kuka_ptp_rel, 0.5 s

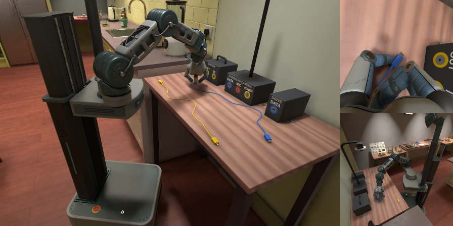R joints 65 -112 50 74 -22 30 64, 443 346 26, 2 50 -87, 100 -4 0, 30, tips 0 -24 157, -23 0 94, 0 24 158, 16 0 122. Torso joints 573. Base. Camera 405 -829 482, -9 86 -51, 99 11 1

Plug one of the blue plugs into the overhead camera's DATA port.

PTP_REL {A1 -0.14, A2 0.04, A3 0.78, A4 0.18, A5 0.25, A6 -0.91, A7 -0.35}
GRIP(29.2)
